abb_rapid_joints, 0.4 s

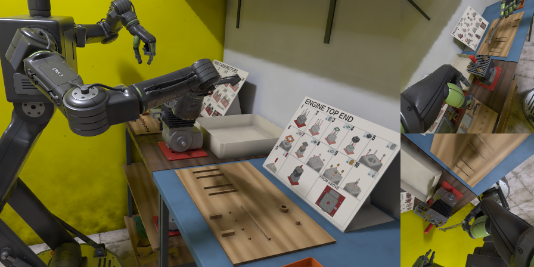R joints 60 56 -52 90 120 -87 109, 456 -179 277, -20 98 -7, 2 -7 -100, 0, tips 15 40 123, 17 50 124, 6 45 63, -10 43 56, -22 42 51. L joints 82 67 -51 140 86 -87 45, 346 187 341, 0 0 -100, -89 45 0, 11, tips 15 -28 124, 15 -66 125, 6 -43 74, -10 -40 66, -21 -39 59. Torso joints 467. Base. Camera 311 -1201 559, 18 92 -35, 98 -18 4
T_ROB_R: MoveAbsJ [60.0,56.5,-51.9,90.1,120.2,-86.9,108.8], vmax, fine, tool0;
T_ROB_R: g_MoveTo 0.0;
T_ROB_R: Set_thumb [14.8,40.4,123.0];
T_ROB_R: Set_index [17.0,49.8,124.4];
T_ROB_R: Set_middle [6.1,44.7,62.9];
T_ROB_R: Set_ring [-10.2,43.0,56.1];
T_ROB_R: Set_little [-21.8,41.6,51.3];
T_ROB_L: MoveAbsJ [82.3,67.1,-51.0,140.2,86.3,-86.6,45.0], vmax, fine, tool0;
T_ROB_L: g_MoveTo 11.3;
T_ROB_L: Set_thumb [15.2,-28.3,124.2];
T_ROB_L: Set_index [15.0,-65.7,125.2];
T_ROB_L: Set_middle [5.9,-43.4,73.7];
T_ROB_L: Set_ring [-9.9,-40.1,65.8];
T_ROB_L: Set_little [-21.4,-39.2,59.2];
Set_torso [467.2];
Set_base [0.0,0.0,0.0];

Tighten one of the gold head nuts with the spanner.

T_ROB_R: MoveAbsJ [68.5,38.6,-56.6,68.7,114.8,-99.6,97.4], vmax, fine, tool0;
T_ROB_R: g_MoveTo 0.2;
T_ROB_R: Set_thumb [20.6,71.3,107.0];
T_ROB_R: Set_index [23.1,21.8,108.4];
T_ROB_R: Set_middle [6.1,44.6,62.8];
T_ROB_R: Set_ring [-10.6,42.6,55.6];
T_ROB_R: Set_little [-21.4,41.5,51.3];
T_ROB_L: MoveAbsJ [82.5,67.3,-50.8,140.6,86.7,-86.7,45.3], vmax, fine, tool0;
T_ROB_L: g_MoveTo 11.0;
T_ROB_L: Set_thumb [15.1,-28.1,124.3];
T_ROB_L: Set_index [15.5,-65.6,125.0];
T_ROB_L: Set_middle [5.8,-43.5,74.0];
T_ROB_L: Set_ring [-10.0,-40.2,65.7];
T_ROB_L: Set_little [-21.0,-39.0,58.9];
Set_base [-0.1,0.0,0.0];
